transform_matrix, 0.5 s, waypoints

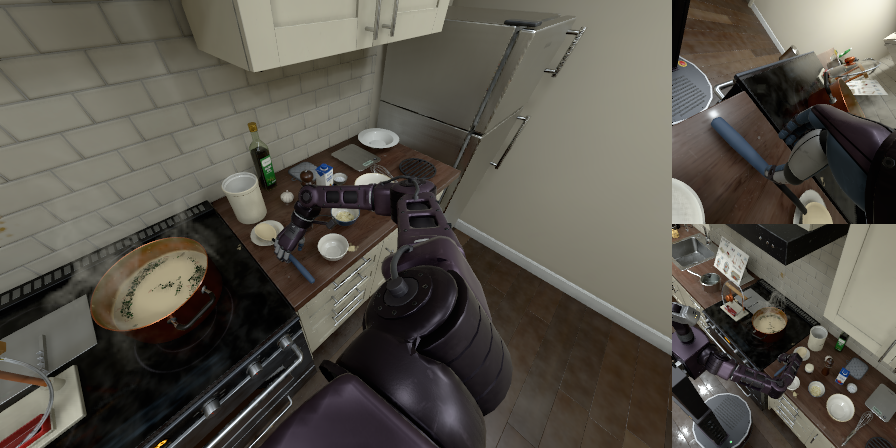R 446 -297 74, 14 -2 -99, 3 100 -1, 39, tips 12 13 105, 17 65 105, 3 65 105, -11 66 102, -23 67 91. Base. Camera 100 -66 651, 41 -53 -74, -79 -61 0
matrix: -0.989 0.030 0.143 0.446 0.028 0.999 -0.017 -0.297 -0.144 -0.013 -0.990 0.074; gripper: 0.039; thumb: 0.012 0.013 0.105; index: 0.017 0.065 0.105; middle: 0.003 0.065 0.105; ring: -0.011 0.066 0.102; little: -0.023 0.067 0.091
base: 0.000 0.000 0.000

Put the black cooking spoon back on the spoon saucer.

matrix: -0.990 0.028 0.141 0.390 0.027 1.000 -0.014 -0.288 -0.142 -0.010 -0.990 0.144; gripper: 0.040; thumb: 0.012 0.012 0.104
